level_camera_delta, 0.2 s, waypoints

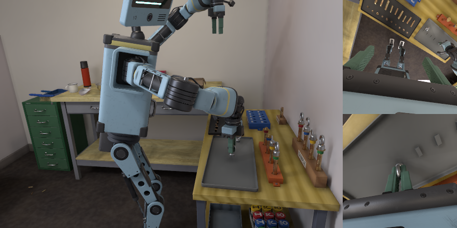R 232 506 994, 0 100 0, 58 0 82, 7. L 239 22 1392, 1 100 0, 10 0 -99, 110. Base. Camera 558, -2 31 95, 100 6 0

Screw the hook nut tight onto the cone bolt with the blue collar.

R523472501500513500493 L500500500 B500500500
